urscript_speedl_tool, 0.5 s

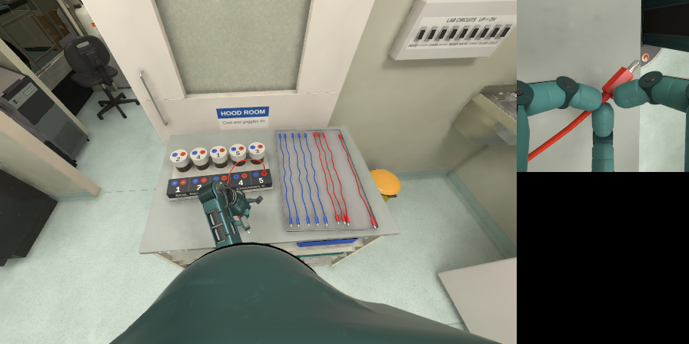R -61 743 274, 20 93 -32, -50 -19 -85, 9, tips 0 -10 136, 16 9 134, -8 5 137. Base. Head -8 54. Camera 1650, 0 81 58, 100 0 0

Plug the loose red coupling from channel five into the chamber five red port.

speedl(in_tool([0.008, 0.012, -0.093, 0.22, -0.17, 0.06]), a=5)
rq_move(255)
set_thumb([0.000, 0.000, 0.000])
set_index([-0.003, 0.000, 0.001])
set_middle([0.002, 0.000, -0.001])
set_base([0.000, 0.000, 0.000])
set_head([0.00, 0.00])
